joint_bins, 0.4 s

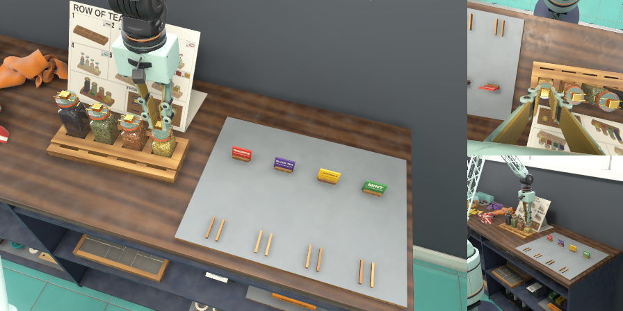R joints 0 20 121 0 40 -3, 626 -4 972, -1 0 -100, -5 100 0, 22. Torso joints 22. Base. Camera 50 -351 1656, 60 15 -78, 29 -96 4

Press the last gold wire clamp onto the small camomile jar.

128 132 130 128 122 128 19 128 128 128 128
